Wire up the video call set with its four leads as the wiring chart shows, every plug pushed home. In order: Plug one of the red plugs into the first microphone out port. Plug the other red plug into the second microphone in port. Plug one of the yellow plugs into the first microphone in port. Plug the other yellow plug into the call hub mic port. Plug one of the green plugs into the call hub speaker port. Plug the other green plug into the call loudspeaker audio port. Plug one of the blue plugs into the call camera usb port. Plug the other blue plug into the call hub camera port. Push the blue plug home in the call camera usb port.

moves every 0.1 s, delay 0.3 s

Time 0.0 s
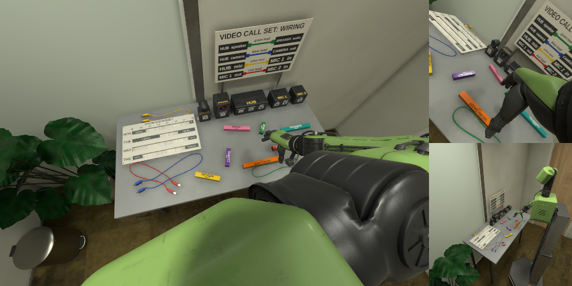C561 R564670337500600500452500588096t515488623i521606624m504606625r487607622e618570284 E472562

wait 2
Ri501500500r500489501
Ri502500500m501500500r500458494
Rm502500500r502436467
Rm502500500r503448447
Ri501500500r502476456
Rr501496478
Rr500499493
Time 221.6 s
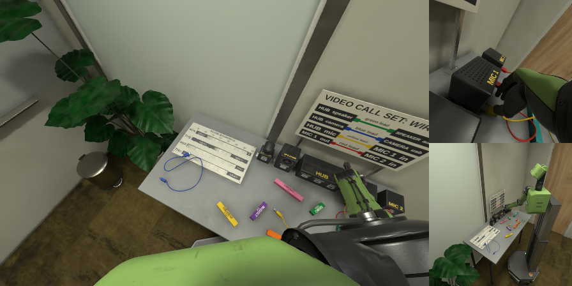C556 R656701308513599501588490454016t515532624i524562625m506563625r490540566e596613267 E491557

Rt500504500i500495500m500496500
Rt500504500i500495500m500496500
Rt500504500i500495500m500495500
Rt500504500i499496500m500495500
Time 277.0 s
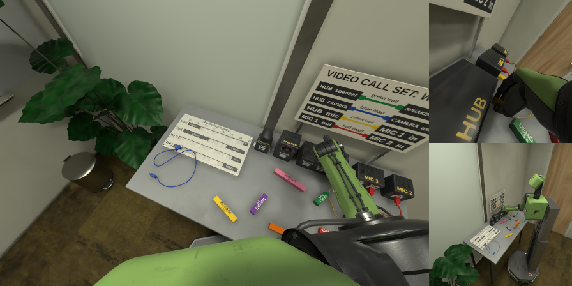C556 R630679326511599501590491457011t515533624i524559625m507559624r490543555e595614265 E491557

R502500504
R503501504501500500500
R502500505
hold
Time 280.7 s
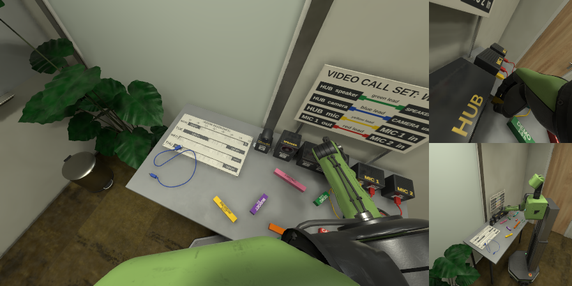C556 R629679324511599501590490457011t516532624i523559624m507558624r490543555e596615263 E491557

R500500502
R501500501500500500500
R502501501
R501499501
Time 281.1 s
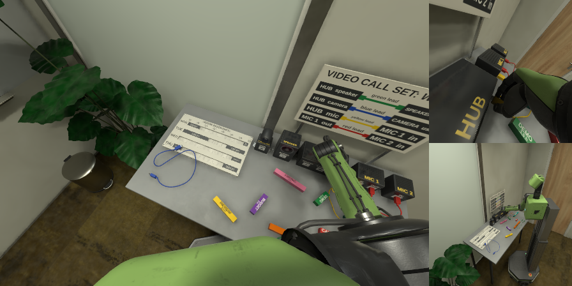C556 R630679326511599502590491457011t516532624i523559624m507558624r490543555e595615264 E491557

R500497501
R499497502
R498498503
R498500503
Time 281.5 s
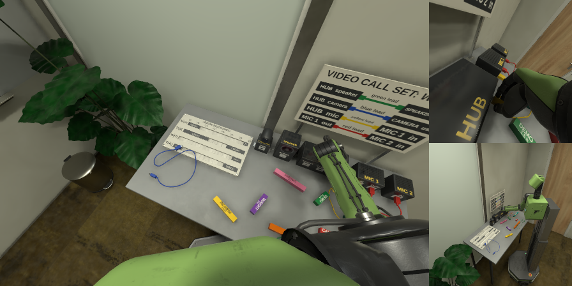C556 R630679326511599501590491457011t516532624i523559624m507559624r490543555e596614264 E491557

R499502503501499501500
R500501503
R501499503
R501499504500500500500
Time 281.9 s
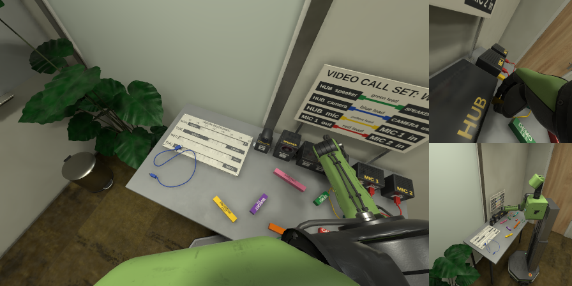C556 R630679326510599501590491457011t516533624i523559624m507559624r490543555e595615265 E491557

hold
hold
R499500497t503522492i498488496m499490496
R497500490500500498500
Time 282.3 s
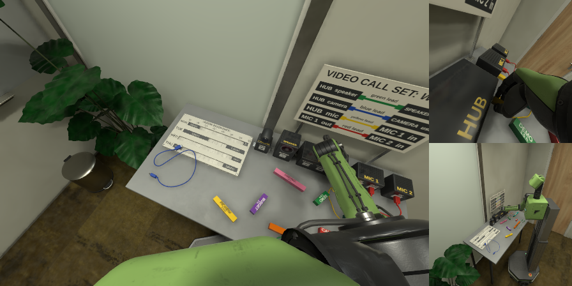C556 R630679327510599501590491457011t515533624i523559624m507559624r490543555e595615266 E491557

R492499480499500497500t502521493i498489496m499491496
R487498471499500497500t501520493m499491496
R484497464499500497500i499490496
R484497463499500497500m499492497
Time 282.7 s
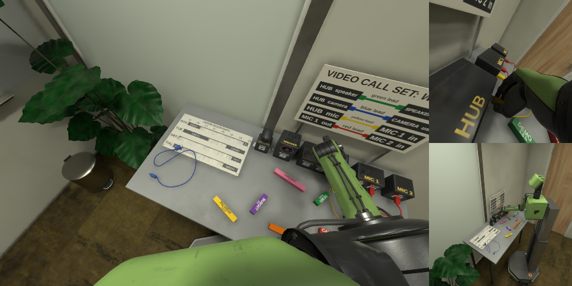C557 R629679323512599501590490457012t516533624i523559625m507559624r490543555e596615260 E491557

R488499474
R493500487
R497501496
hold
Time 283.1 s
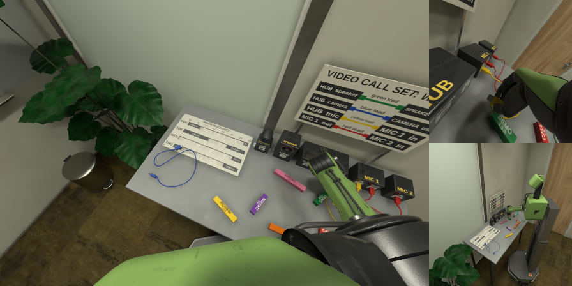C556 R624677310516599500589486457012t515532624i524559624m507559624r490543555e599614250 E491557

hold
Rt503519494i498491497m499491496
hold
hold
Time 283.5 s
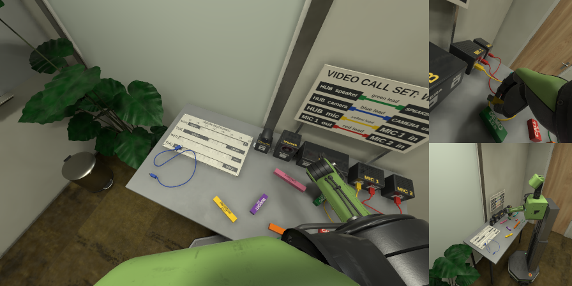C556 R622677306516599500589485457012t515533624i524559624m507559625r490543555e599614247 E491557

hold
hold
hold
hold
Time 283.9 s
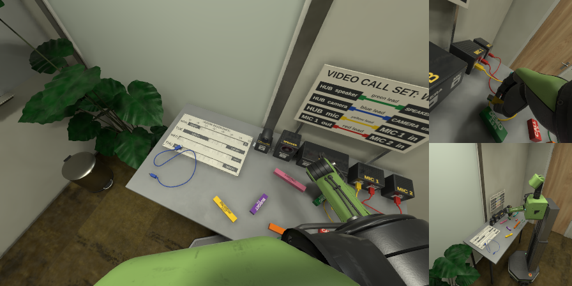C556 R622678307516599500589485457012t516533624i523560625m506559625r490543555e599614247 E491557

hold
R500499500e499496500
R500498500500500501500e498494500
hold
R500500499
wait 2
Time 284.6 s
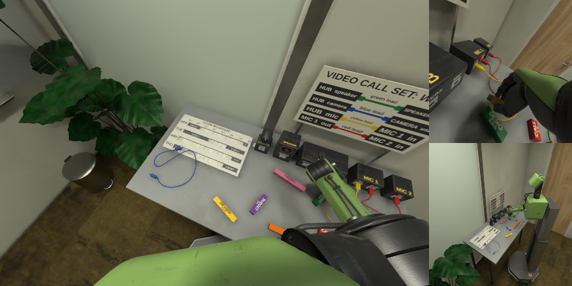C556 R622679307515599500589486457012t516533624i523560625m506559625r490543555e598614247 E491557

Rt501519494
hold
hold
hold
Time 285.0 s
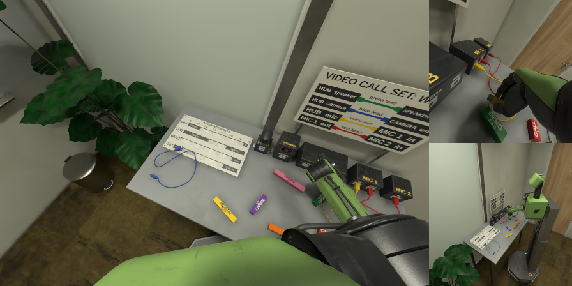C556 R622679306515599500589486457012t516533624i523560625m506559625r490543555e598614247 E491557

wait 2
R500497500e500496500
R500490500e500489500
R500482500e500482499
R500477500e501478499
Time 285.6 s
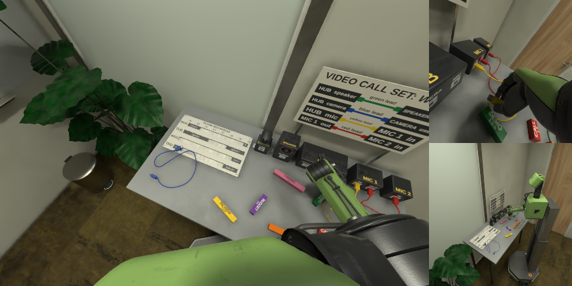C556 R622679306515599500589486457012t515533624i523560625m506559625r490543555e598614247 E491557

R500476500e501477499
R500480500e500480499
R500489500e500487499
hold
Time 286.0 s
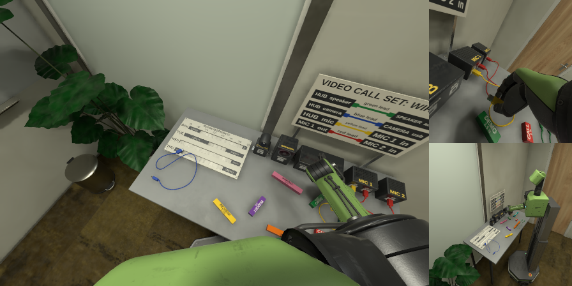C556 R622679307515599500589486457012t515533624i523560625m506559625r490543555e598614247 E491557

hold
hold
hold
R500518502502497503500
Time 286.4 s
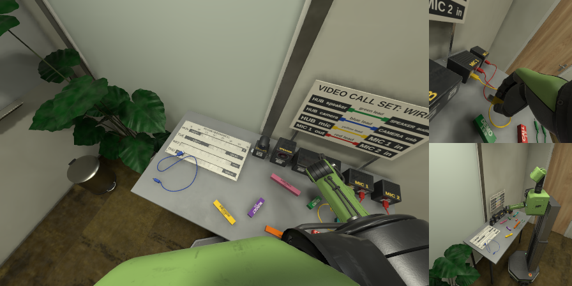C556 R622680307515599500589486457012t515533624i523560625m506559625r490543555e598614247 E491557

R501535503504495506500
R501531502503496505500
R501517502502498503500
R500507501
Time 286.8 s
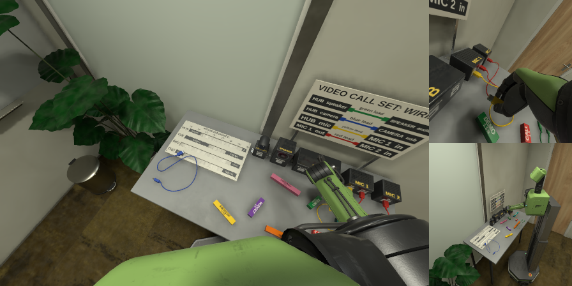C556 R622687307511599503591491460012t515533624i523560625m506559625r490543555e596616246 E491557

hold
hold
hold
hold
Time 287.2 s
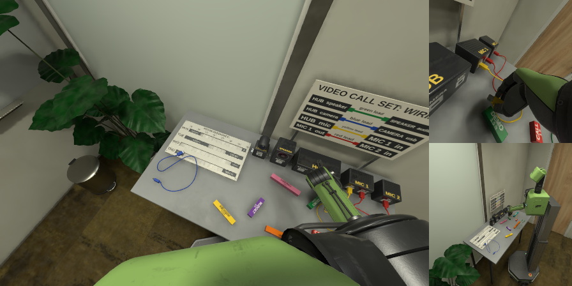C556 R622692308508600505592495462012t515533624i523560625m506559625r490543555e595617247 E491557

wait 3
R507502517500502501500
R514504534501504501500
R515504536501503502500
R512502526
R508500516500500501500
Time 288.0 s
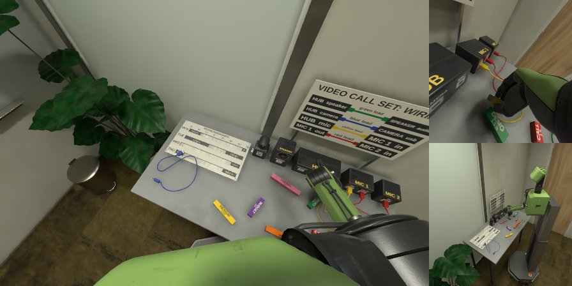C556 R624692313507600505592495460012t515533624i523560625m506559625r490543555e593618255 E491557

R505499508
R502499503501500500500
hold
hold
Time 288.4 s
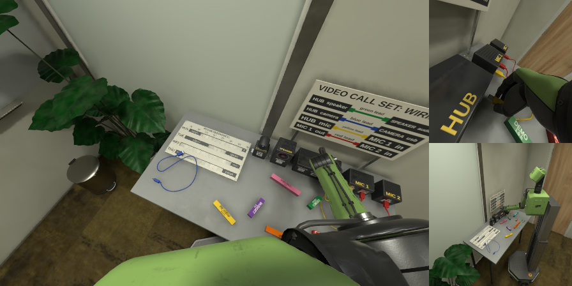C556 R629693323505600505591498458012t515533624i523560625m506559625r490543555e591617263 E491557

hold
R501499502t501522492i499490497m499490495
R502499503t502524490i499489496m499489494
R502500504t502526490i498487496m499487494
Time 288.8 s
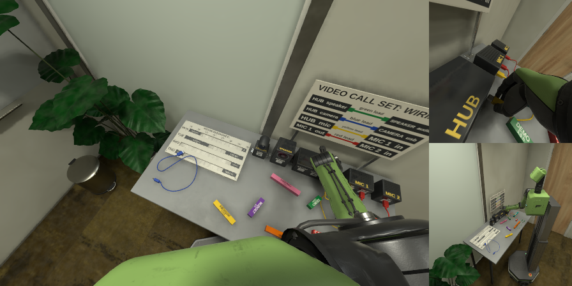C556 R629693323505600506591498458012t515533624i523560625m506559625r490543555e592617263 E491557

R502500504
R501500503500500500500
R501500502i498487495
R501501501
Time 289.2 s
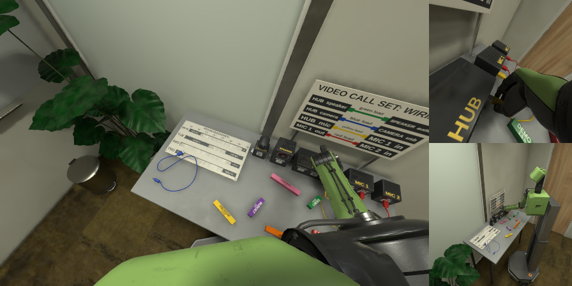C556 R630693325505600506591498458011t515533624i524559625m506559625r490543555e591617265 E491557

R502501500
R501499500
R500497501
R499498502
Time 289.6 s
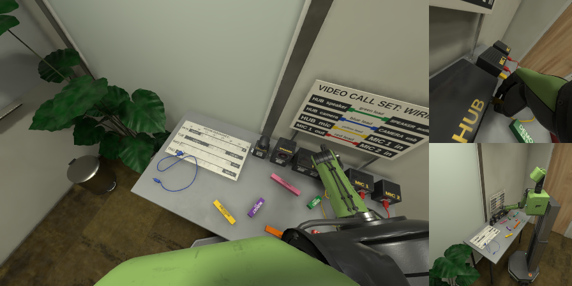C556 R630693326504600506591498458011t514533624i523559625m505559625r490543555e591617266 E491557

R498499502
R498501502
R499502502500500501500
R500501502
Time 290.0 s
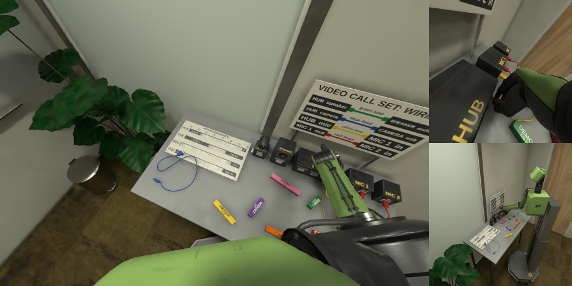C556 R630693326504600506591498458011t514533624i523559625m505559625r490543555e591617266 E491557

R501499503
hold
hold
hold
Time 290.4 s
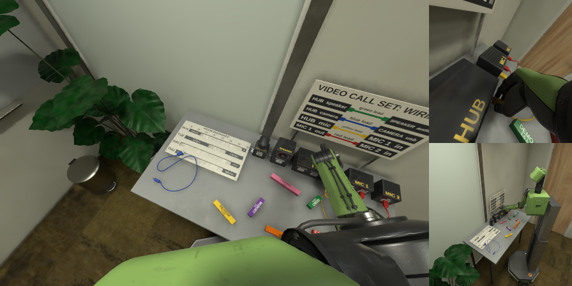C556 R630693326504600505591499458011t514533624i523559625m505559625r490543555e591617267 E491557

R500500503t505529488i498486494m500486493
Ri498485494
R500500503t505530487
R501500503m499485493
R502500504
R501501504
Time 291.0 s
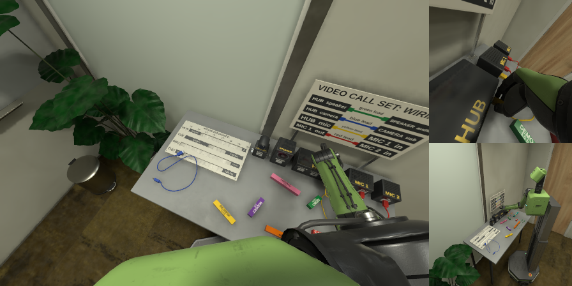C556 R630693327504600505591499458011t514533624i524559625m506559625r490543555e591617268 E491557

R500501504
R499500503
hold
R500499503
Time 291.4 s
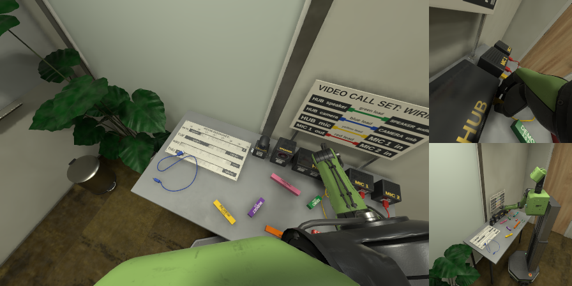C556 R631694327504600505591499458011t514533624i524559625m505559625r490543555e591617268 E491557

hold
hold
hold
Rt507538480i496480490m500481489
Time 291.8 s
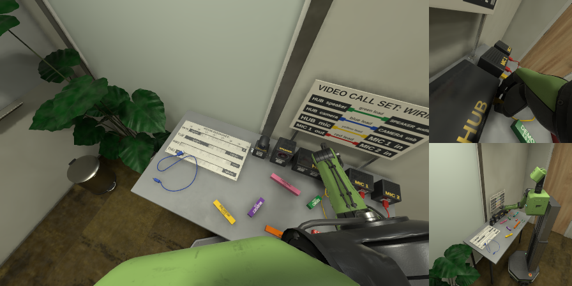C556 R631693327504600505591499458011t514533624i524559625m505559625r490543555e591617268 E491557

Rt507540478i495479490m500479488
R500499504t507541478
R499499507i490480490
hold
R499499508t508542477
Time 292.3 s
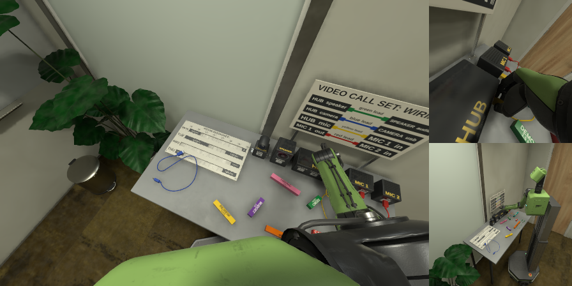C556 R631693327504600505591499458010t515533624i530557624m508559625r490543555e591617269 E491557

hold
R499498509i489480490
hold
R500499509
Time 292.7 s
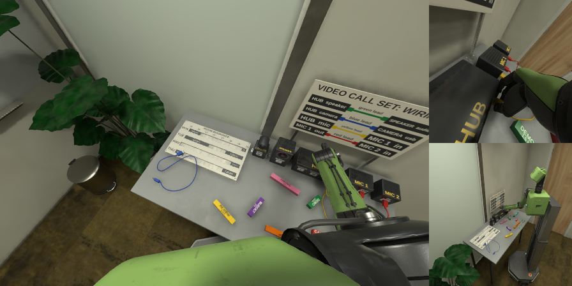C556 R631694327504600505590499457010t515532624i530556624m507559625r490543555e591617270 E491557

hold
Rt511541477i492478489
hold
hold
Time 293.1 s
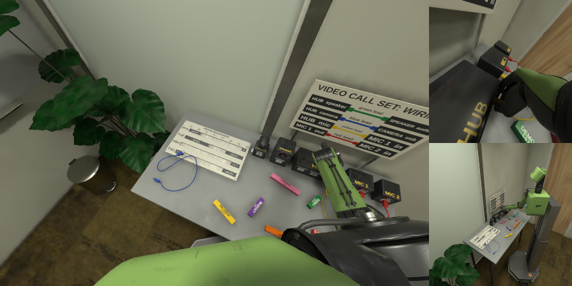C556 R631693328503600505590499457010t514533624i527557625m507559625r490543555e590617270 E491557

R499500508501504500500
R499500509501508500500
R500500511502507500500
R500500512502505501500
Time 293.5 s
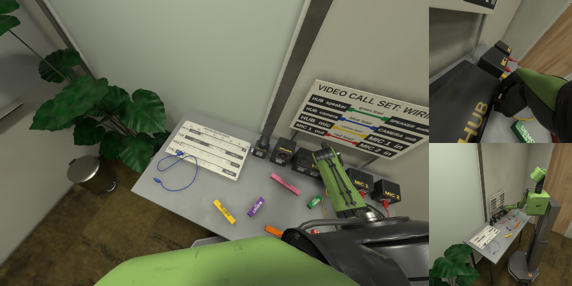C556 R631693328503600505590499457010t514533624i526558625m507559625r490543555e590617271 E491557

R501499514502503501500t507541477i494481491
R501498513501502501500
R500498513502501501500
hold
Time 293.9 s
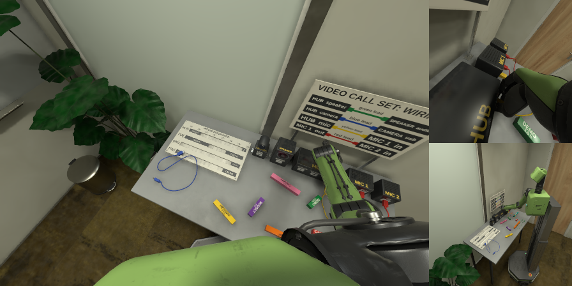C556 R631694329503600505585500447010t514533624i526558625m507559625r490543555e589616276 E491557

R501499513
R503500514
hold
hold
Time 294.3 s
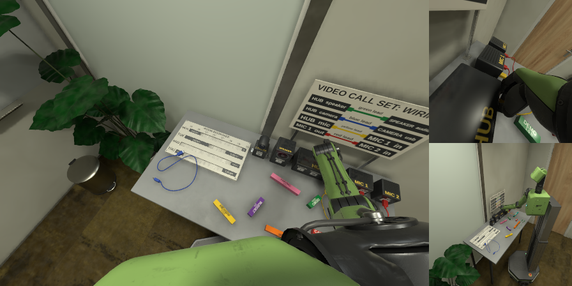C556 R631693330503600504584500445010t512534623i526558625m507561625r490543555e588616278 E491557

R503499515
hold
R503499515
hold
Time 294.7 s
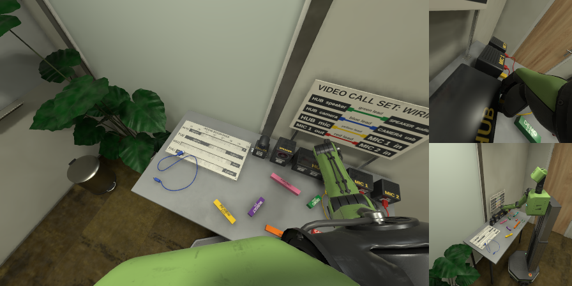C556 R632694330503600504583500445010t511535623i525558625m507561625r490543555e589615279 E491557

R503499513502496500500
R502499511502494500500
R502499509502493500500
R501499507501494500500
R501499507501496500500
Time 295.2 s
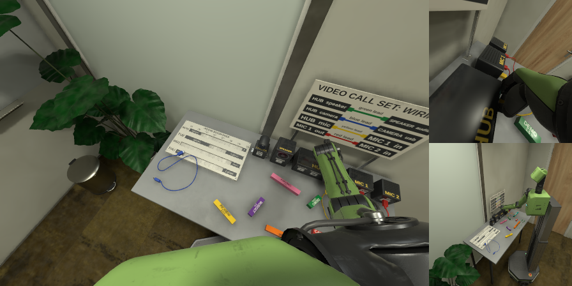C556 R632694330503600505585500447010t511534623i525558625m507561625r490543555e589616277 E491557

R501500507
hold
hold
R501500505t504522491i497490496m499488495
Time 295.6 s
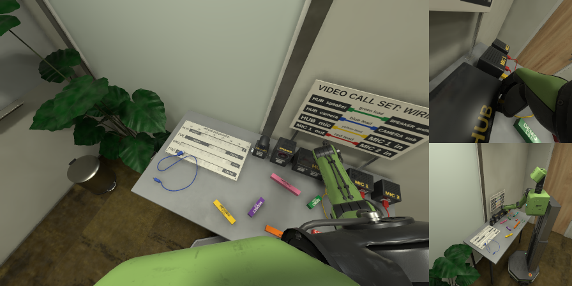C556 R632694329503600505587500451010t512534624i525558625m507560625r490543555e590616274 E491557

R501500503t500501500i500500501m500499500
R500500501500499500500t500499500i500501500m500501500
R500500500500499500500t500498500i501503500m500503500
R500501500t500497499i501504499m500504499
R500500500t501494500i500507500m500506500r500499503
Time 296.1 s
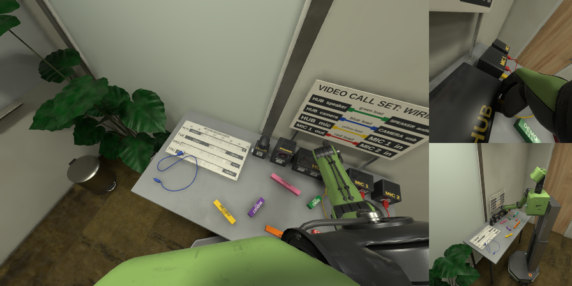C556 R632693329504600506587499451013t512532624i525559625m507561626r490543555e590616273 E491557

R499495498499499499500t502495500i500509500m500504500r500498506
R498489496499500498500t502497501i499509501r500497507
R495482490499500496500i499504501r500498506
R492475484498500495500i499499501r500499505
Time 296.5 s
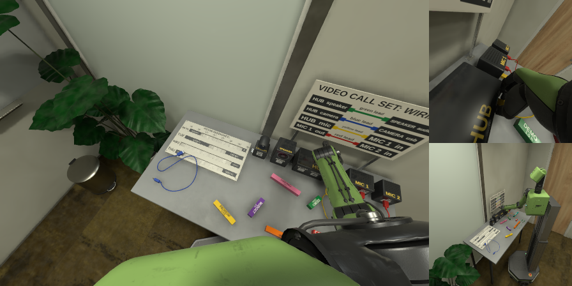C556 R631693328504600506587499452022t513528624i525564625m507567625r490542557e590616271 E491557

R488476477498499495500t501501500r500500503
R486481473499499495500i500497500
R489488478499500496500
R493494487r500500501
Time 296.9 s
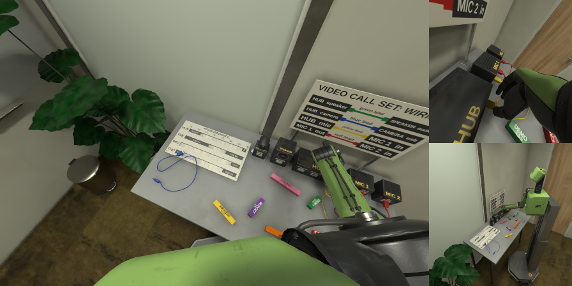C556 R629684323510599504587493452027t514526624i524569626m507567625r490540565e594616261 E491557

R497499495
R499501499500500500500
hold
hold
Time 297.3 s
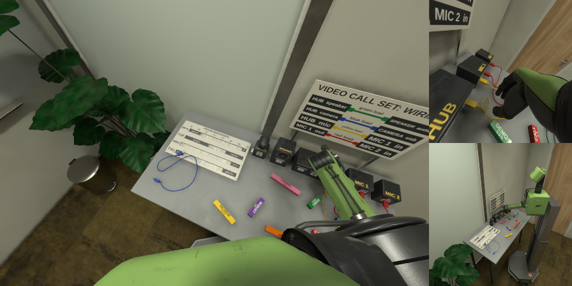C556 R625680315515599503587488453025t515527624i524567626m507567625r490540566e597615254 E491557

hold
hold
hold
hold
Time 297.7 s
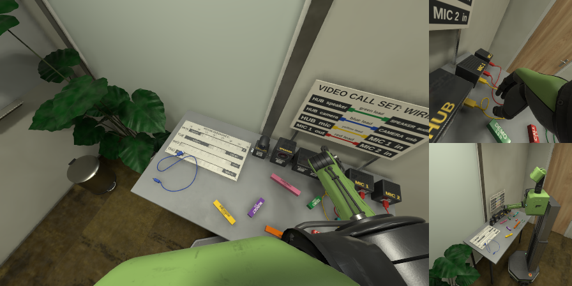C556 R625680315515599503587488453025t515527624i524567626m507567625r490540566e597615254 E491557

hold
R491489497500504499500
R482480494499509498500
R477487492500511499500
R477499492501511500500
R486503495500507501500
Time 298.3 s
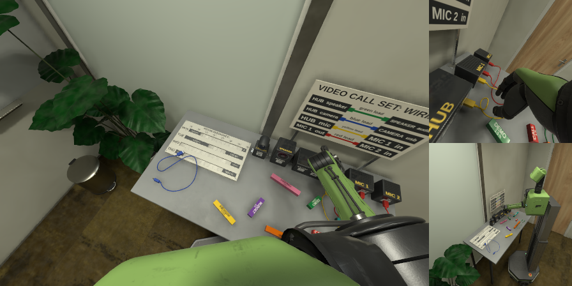C556 R623677314516599503585487449025t515527624i524567626m507567625r490540566e596616254 E491557

R495502498
R500501500500501500500
hold
hold
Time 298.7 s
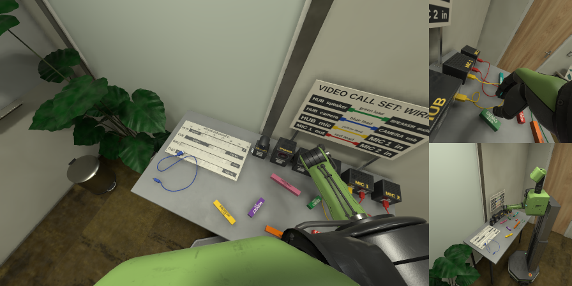C556 R616676311516599501578488439025t515527624i524567626m507567625r490540566e593618254 E491557

hold
hold
R500497500
R500491500e500491499
R500484499e500483499
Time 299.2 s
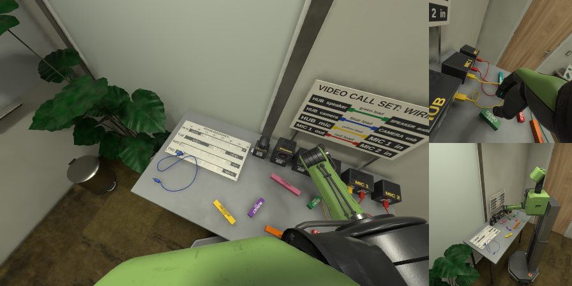C556 R616676311516599501578488438025t515527624i524567626m507567625r490540566e593618254 E491557

R500482499e500481499
R499487499e500487500
hold
hold
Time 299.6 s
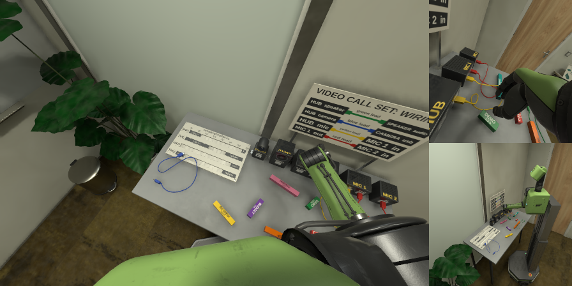C556 R615676311516599501578488438025t515527624i524567626m507567625r490540566e593618254 E491557

hold
hold
hold
B500500498
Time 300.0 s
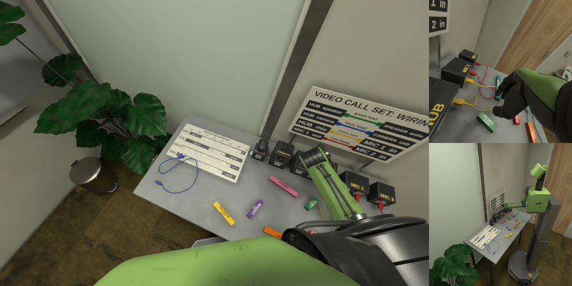C556 R615676311516599501578488438025t515527624i524567626m507567625r490540566e593618254 E491557

B500500492
B500500481
B500500469
R501500499 B500500458
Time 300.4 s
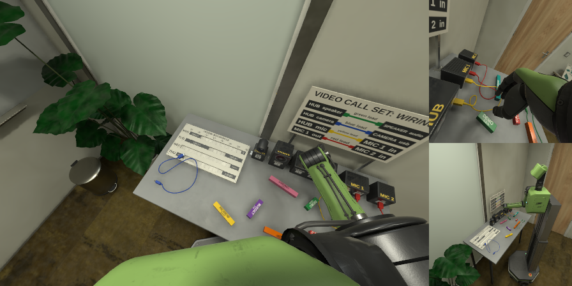C556 R615676311516599501578488438025t515527624i524567626m507567625r490540566e593618254 E491557

B500500449
B500500440
R500500499 B500500433
B500500427
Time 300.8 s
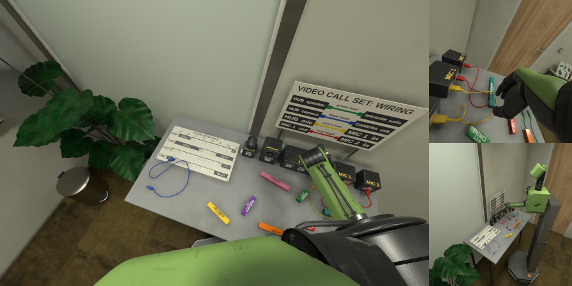C556 R616676311517599501578487438025t515527624i524567626m507567625r490540566e593618254 E491557

B500500424
B500500422
B500500423
B500500424
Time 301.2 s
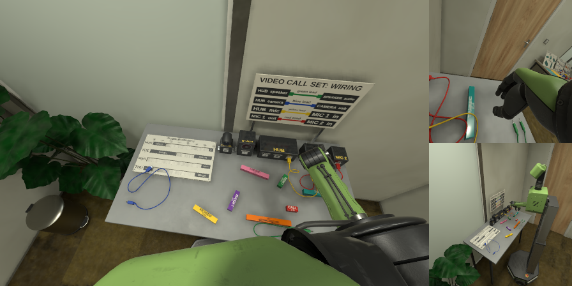C556 R616676311517599501578487438025t515527624i524567626m507567625r490540566e593618254 E491557

B500500427
B500500433
B500500440
B500500448
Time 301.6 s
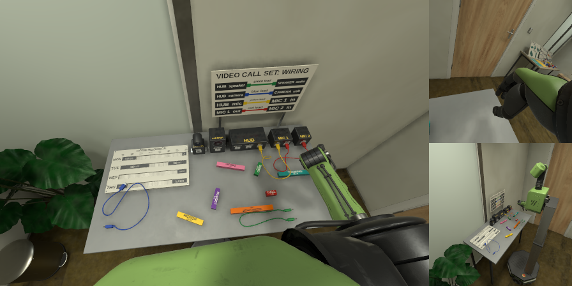C556 R616676311517599501578488438025t515527624i524567626m507567625r490540566e593618254 E491557

B500500458
B500500469
B500500480
R499499501 B500500491
